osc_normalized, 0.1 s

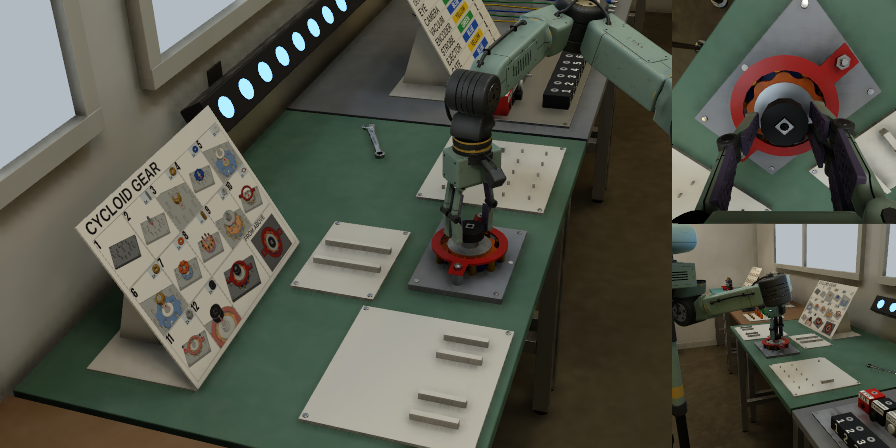R 612 3 70, 0 0 -100, 87 49 0, 54. Base. Camera 679 1383 912, 10 -85 -52, -99 -8 -6

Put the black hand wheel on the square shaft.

[0.000, 0.000, 0.032, 0.000, 0.000, 0.000, 0.10, 0.000, 0.000, 0.000]
